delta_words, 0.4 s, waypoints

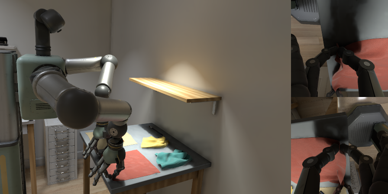R -107 532 792, -8 99 15, -91 -1 -42, 0, tips 0 -9 146, 23 78 145, 0 7 147, -23 87 142. L -186 530 972, 3 100 -6, 92 0 40, 0, tips 0 4 144, 23 -87 141, 0 -8 148, -23 -88 141. Base. Camera 560, 2 22 98, 100 -7 0

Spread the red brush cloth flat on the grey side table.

R left 1 down 1 near 1t500525485i500502499m500464476r500504497 L near 1t500479487i500496497m500536476r500498498 B500500500
